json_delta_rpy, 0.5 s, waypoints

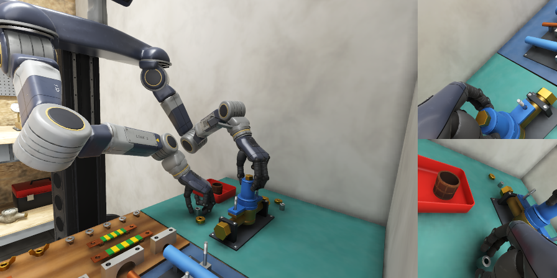R 389 109 11, 0 0 -100, 79 61 0, 27, tips 15 26 125, 24 68 125, 6 67 126, -10 40 66, -21 39 60. L 542 141 128, 0 -3 -100, -94 34 -1, 33, tips 15 -22 124, 24 -70 125, 7 -70 125, -10 -43 56, -22 -41 51. Base. Camera 757 -442 353, -52 84 -16, 84 53 5

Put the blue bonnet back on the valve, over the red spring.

{"right": {"position": {"x": -0.1, "y": -0.5, "z": -1.5}, "rotation": {"roll": 0.1, "pitch": -0.1, "yaw": -0.1}, "grip": 0.14, "thumb": {"thumb_x": -0.1, "thumb_y": 7.7, "thumb_z": -0.1}, "index": {"index_x": 0.0, "index_y": -6.8, "index_z": 0.6}, "middle": {"middle_x": 0.0, "middle_y": -8.6, "middle_z": 0.0}, "ring": {"ring_x": -0.1, "ring_y": -0.5, "ring_z": -0.4}, "little": {"little_x": -0.5, "little_y": 0.0, "little_z": 0.1}}, "left": {"position": {"x": 0.0, "y": -0.3, "z": -0.5}, "rotation": {"roll": 0.0, "pitch": 0.0, "yaw": -0.1}, "grip": 0.38, "thumb": {"thumb_x": 0.0, "thumb_y": 2.1, "thumb_z": 0.1}, "index": {"index_x": 0.0, "index_y": -2.8, "index_z": 0.1}, "middle": {"middle_x": 0.0, "middle_y": -2.7, "middle_z": 0.2}, "ring": {"ring_x": -0.1, "ring_y": -0.3, "ring_z": -0.3}, "little": {"little_x": 0.7, "little_y": 0.9, "little_z": 1.0}}, "base": {"forward": 0.1, "left": 0.1, "turn_left": 0.0}}
